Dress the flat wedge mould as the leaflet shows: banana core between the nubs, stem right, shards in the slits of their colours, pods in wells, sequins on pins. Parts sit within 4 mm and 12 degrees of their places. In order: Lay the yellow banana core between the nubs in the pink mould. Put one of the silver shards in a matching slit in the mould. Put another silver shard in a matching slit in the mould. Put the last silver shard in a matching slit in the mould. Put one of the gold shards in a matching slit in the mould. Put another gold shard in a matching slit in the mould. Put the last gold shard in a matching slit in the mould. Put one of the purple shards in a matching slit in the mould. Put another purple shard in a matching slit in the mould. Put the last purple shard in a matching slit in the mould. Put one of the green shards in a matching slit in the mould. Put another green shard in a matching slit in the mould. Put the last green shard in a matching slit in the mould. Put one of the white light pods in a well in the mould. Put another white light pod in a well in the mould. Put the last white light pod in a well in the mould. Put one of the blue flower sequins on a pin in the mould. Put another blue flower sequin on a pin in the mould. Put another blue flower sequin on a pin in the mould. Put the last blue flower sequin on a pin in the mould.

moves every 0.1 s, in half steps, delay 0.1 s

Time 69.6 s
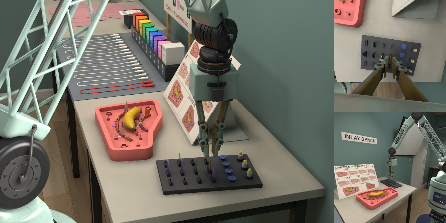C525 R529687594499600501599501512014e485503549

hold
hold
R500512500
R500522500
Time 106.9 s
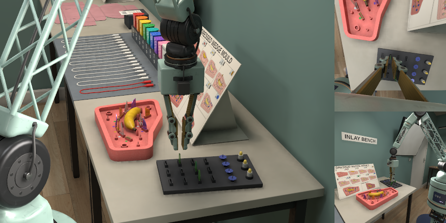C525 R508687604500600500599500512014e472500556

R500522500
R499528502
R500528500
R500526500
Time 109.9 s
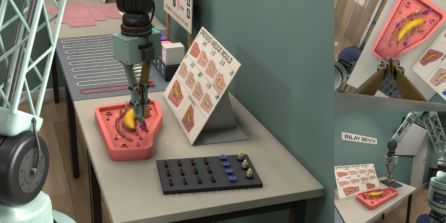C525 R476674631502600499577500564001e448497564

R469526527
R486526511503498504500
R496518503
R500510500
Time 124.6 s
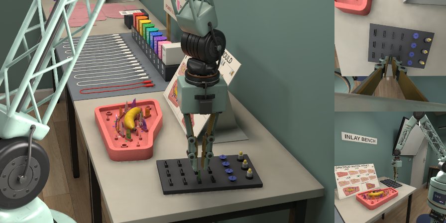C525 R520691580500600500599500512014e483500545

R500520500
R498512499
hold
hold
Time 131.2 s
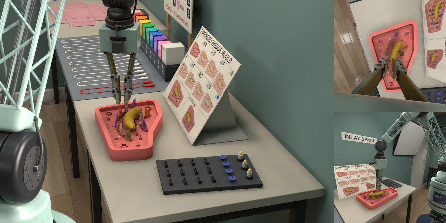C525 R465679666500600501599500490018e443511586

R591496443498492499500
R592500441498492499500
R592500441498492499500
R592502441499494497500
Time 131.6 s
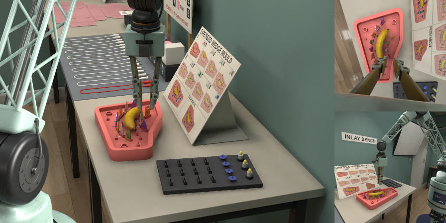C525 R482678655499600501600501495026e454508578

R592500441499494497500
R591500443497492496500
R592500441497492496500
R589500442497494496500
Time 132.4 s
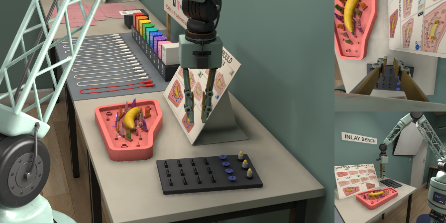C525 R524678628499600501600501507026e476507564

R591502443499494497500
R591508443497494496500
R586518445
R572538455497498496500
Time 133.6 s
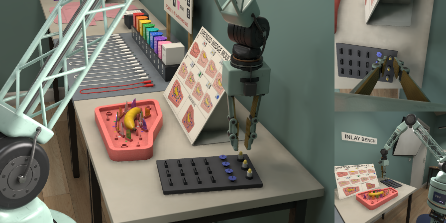C525 R553691610500600500599500512026e498515558

R500520500
R500528500
R500526500
R500524500
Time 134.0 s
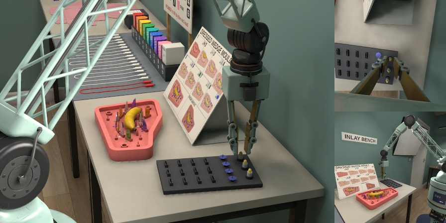C525 R553695610500600500599500512026e499517560

R500522500
R500512500
hold
hold
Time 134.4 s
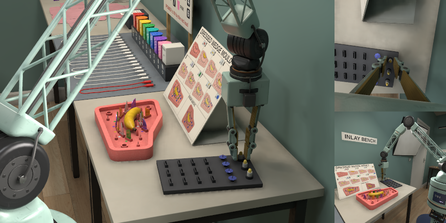C525 R553699610500600500599500512026e501520561

R500500500500500500474
hold
hold
hold
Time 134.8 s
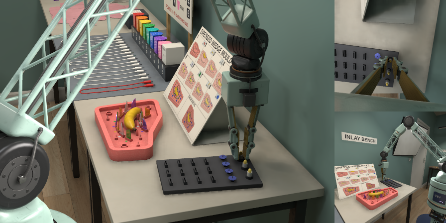C525 R553699610500600500599500512013e501520561

hold
hold
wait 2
R500478500
R499456502
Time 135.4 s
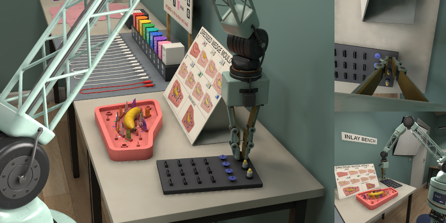C525 R553699610500600500599500512012e501520561

R489430504500498500500
R475422505499496502500
R446426509499496502500
R421446514499496502500
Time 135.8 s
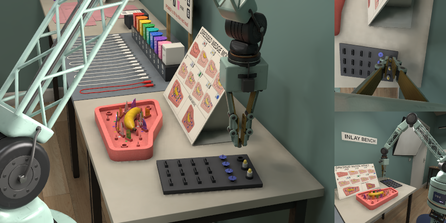C525 R552688610501600500599499513012e494512556

R404470517499496502500
R399486519499494502500
R396498520498494504500
R396500520498496504500
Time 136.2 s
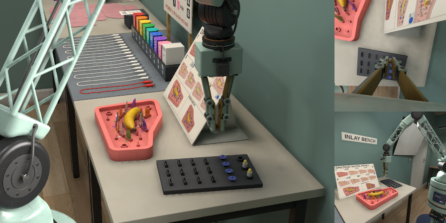C525 R535677613502600501599498516012e480503555

R396500520500496504500
R396502520500494504500
R394502519
R394502519500496504500
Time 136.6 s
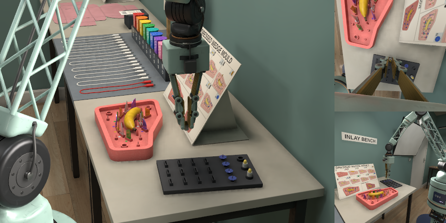C525 R510677618502600500598498520012e467499558

R396500520500494504500
R397502518500494504500
R395500517500496504500
R397502518502496505500
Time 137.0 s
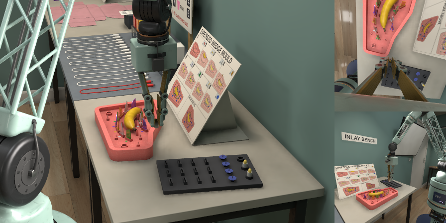C525 R488677622502600500597498524012e455497560

R409512517
R428522515500498504500
R457530510
R480530504
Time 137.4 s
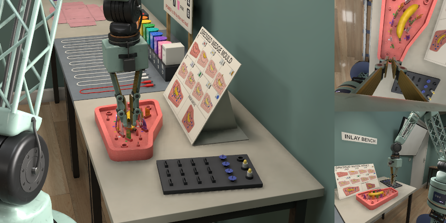C525 R468679625502600500597498526012e445496564

R497520501
hold
R501500498
hold
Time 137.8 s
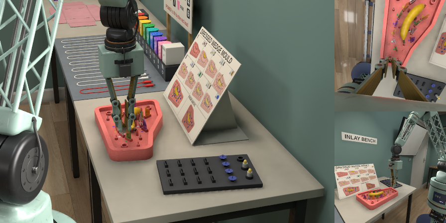C525 R466683626500600500597500526012e445498567

hold
hold
R500516500
R500532500
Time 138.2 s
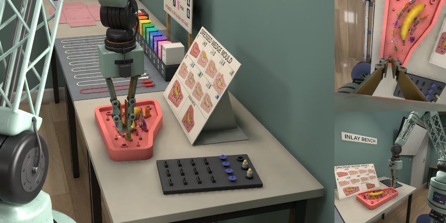C525 R466683626500600500597500526012e445498567

R499542502
R500540500
R500532500
R500522500
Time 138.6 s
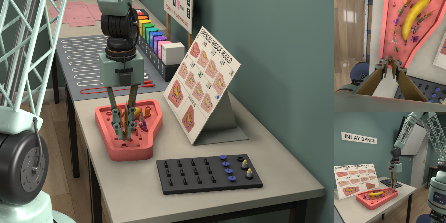C525 R466691626500600499597500526012e447503573

R500514500
R500512500
R500512500
R500512500
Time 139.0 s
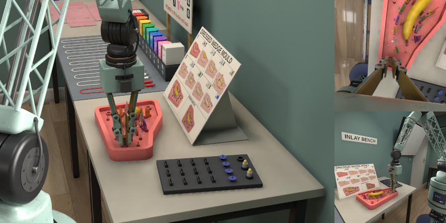C525 R466695626500600500597500526012e448505575

hold
hold
hold
R500500500500500500514
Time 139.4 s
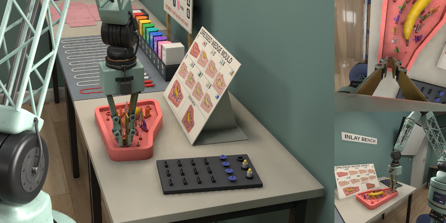C525 R466696626500600500597500526012e449506577

R500500500
hold
hold
hold
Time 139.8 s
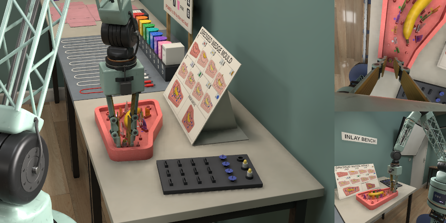C525 R466696626500600500597500526026e449506577

hold
R500478500
R503454499
R512432495
R526428493500502500500
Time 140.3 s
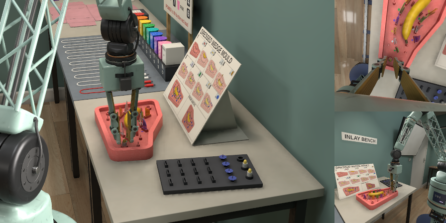C525 R466691626500600500597500526027e448503573

R556442481499504502500
R586464471499504502500
R604486467497506501500
R606496466498506499500
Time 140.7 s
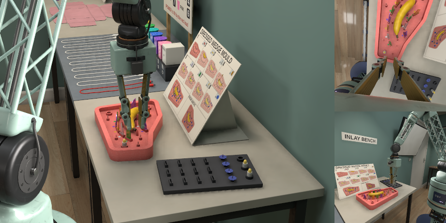C525 R474680623500600501597500524027e451496561

R609502465499506497500
R610502463499506497500
R606500466497506496500
R608502467497506496500
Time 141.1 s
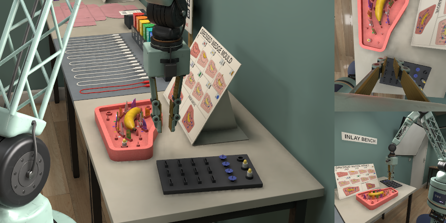C525 R500678615498600501598501520027e464498556

R607502464
R610502463498504495500
R607502464498506495500
R607502464497506496500
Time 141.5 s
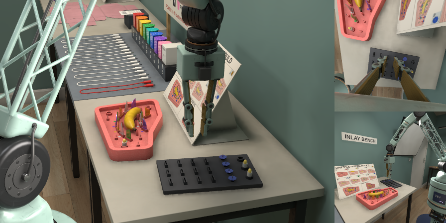C525 R520678608498600501598502517026e477501552

R609508465497506496500
R604518467
R586536471500502496500
R564552479
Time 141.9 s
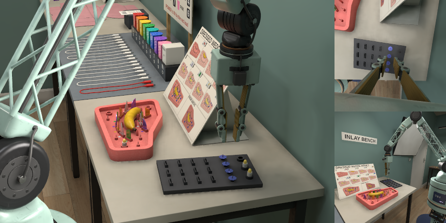C525 R543679601498600500599502513026e490506549

R538552488
R513542496
R503522499
hold
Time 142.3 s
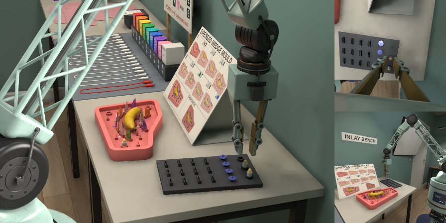C525 R555689597498600500599502513027e500512551

R499500497
hold
R500502500
hold
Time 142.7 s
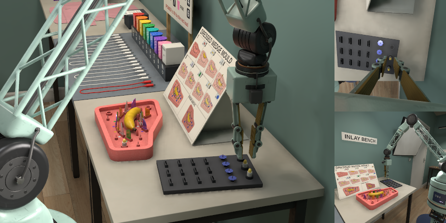C525 R555691597500600500599500513027e500512551

R500506500
R500516500
R500524500
R500526500
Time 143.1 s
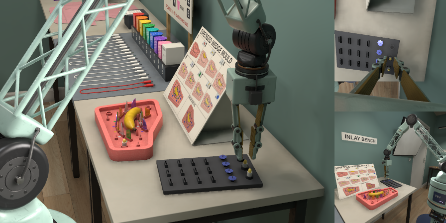C525 R555692597500600500599500513027e500513552

R500526500
R500524500
R500516500
hold
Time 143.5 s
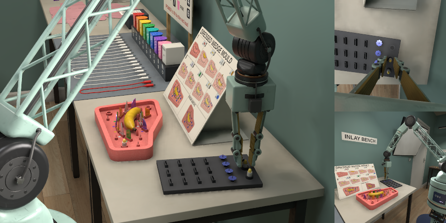C525 R555697597500600500599500513027e503517554

hold
R500500500500500500473
hold
hold
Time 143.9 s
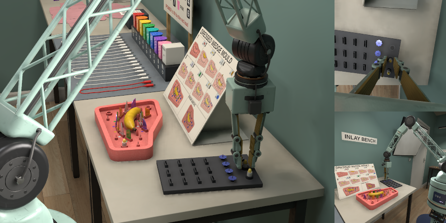C525 R555699597500600500599500513026e503517554

hold
hold
hold
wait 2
R500478500
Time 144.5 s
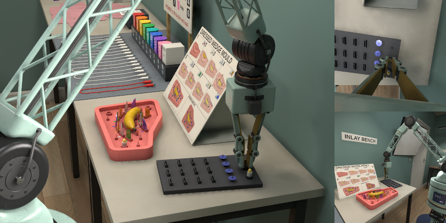C525 R555699597500600500599500513012e503517554

R499454502
R489428508
R478420518500498500500
R455428536
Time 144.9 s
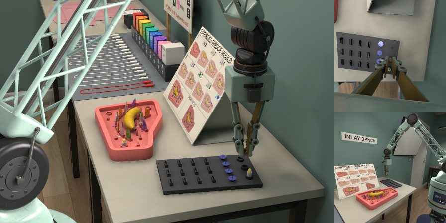C525 R554687598500600501599500513012e499512551

R437448554497496501500
R423474564
R419486569499496502500
R419498569
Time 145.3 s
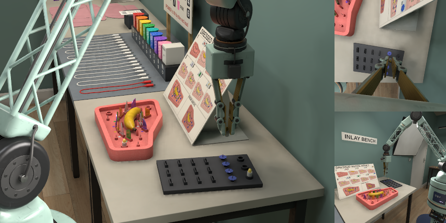C525 R540677610501600499599499515012e486505553

R417502568503496504500
R416502570
R416502570503498504500
R417502568503496504500
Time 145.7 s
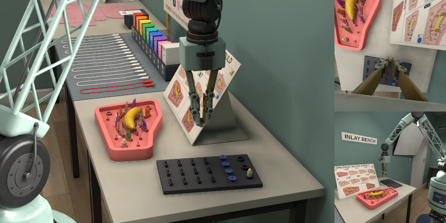C525 R524677623502600499599499517012e476505561

R417502568
R416502570503496504500
R416502570
R417502568501498503500
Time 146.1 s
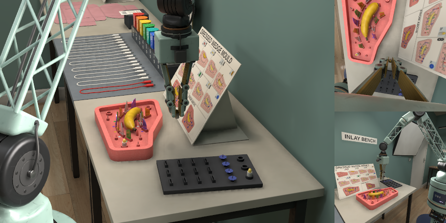C525 R504677640501600499598499520012e466506569

R417500568503496504500
R416502570503496504500
R416502570503496504500
R417502568
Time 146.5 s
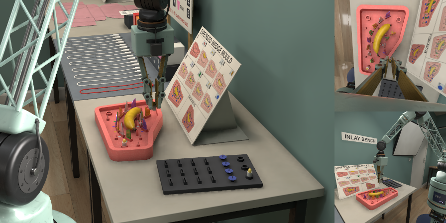C525 R486677654501600499598499522012e456508577

R419500569503498504500
R418502571504496502500
R419504569
R419502569504496502500
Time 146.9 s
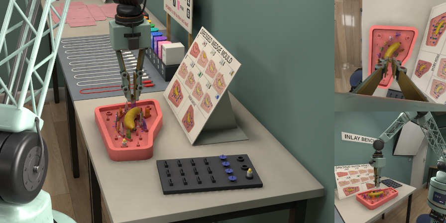C525 R469677669501600499597499524012e446512585

R419502567503496504500
R428510560
R442522549
R465528529
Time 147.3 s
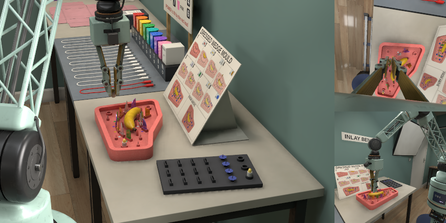C525 R452678683501600499597500526012e437517594

R487530513
R499520502
hold
hold
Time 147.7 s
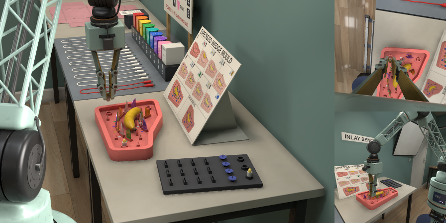C525 R449683686500600500597500526012e435521598

hold
R500516500
R500530500
R499542502
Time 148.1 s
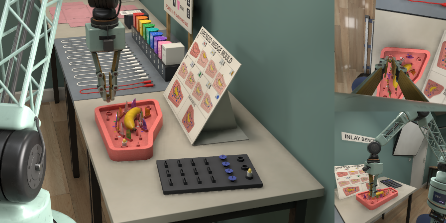C525 R449685686500600500597500526012e435522598

R500542500
R502532501
R500522500
R500514500
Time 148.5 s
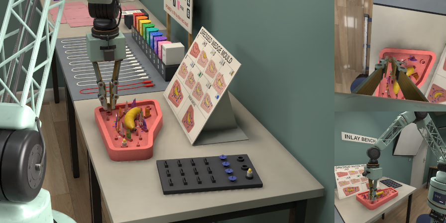C525 R449693686500600500597500526012e436526602

R500514500
R501512498
R500510500
hold
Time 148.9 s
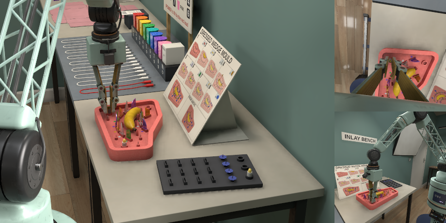C525 R449696686500600500597500526012e436527603

hold
hold
R500500500500500500514
hold
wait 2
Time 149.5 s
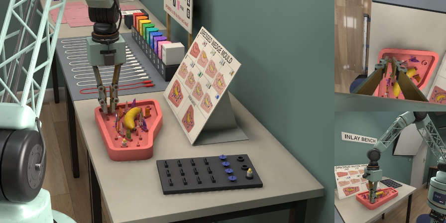C525 R449696686500600500597500526012e436528604

hold
hold
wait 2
R500480500
R501456498500498500500
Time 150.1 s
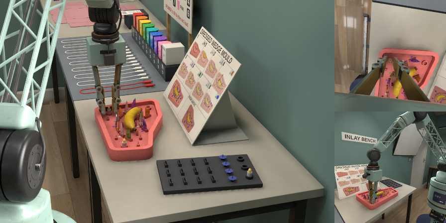C525 R449696686500600500597500526026e436528604

R506432492500492500500
R517428484500486500500
R541442462498480499500
R562462444498474499500
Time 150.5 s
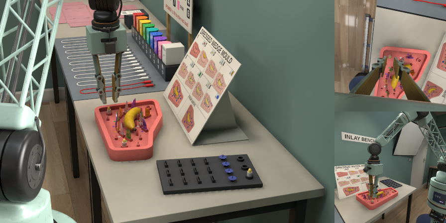C525 R450686685500600501595500530026e436520597

R574484432499470502500
R577494427497468501500
R580500426498468499500
R579500428498470499500
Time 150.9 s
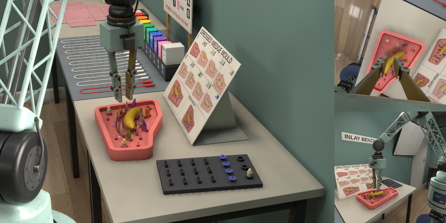C525 R466679670499600501586500551026e444513587

R580500426496470498500
R579502428496470498500
R577500427496470498500
R578500425497470496500
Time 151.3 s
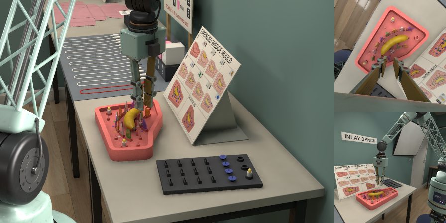C525 R483679654499600501572500570026e454508578

R579500428497470496500
R579498428496470498500
R579500428496470498500
R579502428497470496500
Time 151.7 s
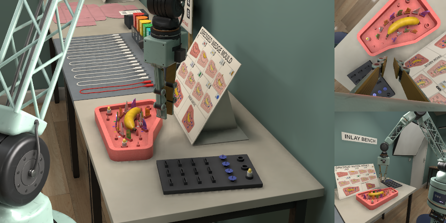C525 R500678638499600501554500584026e464505569

R578500425497470496500
R579500428497470496500
R579500428496470498500
R579500428496470498500
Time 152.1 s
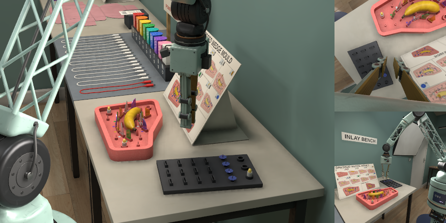C525 R514679624499600501535499594026e473503560

R579500428497470496500
R577500427497470496500
R580502426497470496500
R580502426497470496500
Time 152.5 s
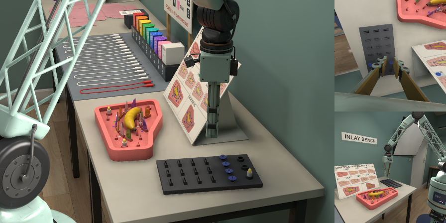C525 R531678608499600501513499599027e483503551

R579506428497472496500
R575516430496478498500
R562536444496488498500
R545550460
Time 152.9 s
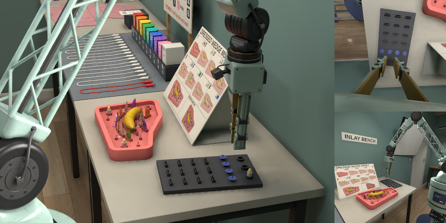C525 R548679592499600501491498600026e493504543

R524550479
R510538494
R500522500
hold
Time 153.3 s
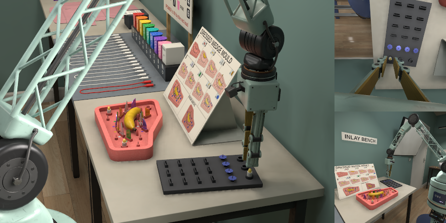C525 R556690585498600501487499599026e501510544

hold
hold
R500510500
R500520500
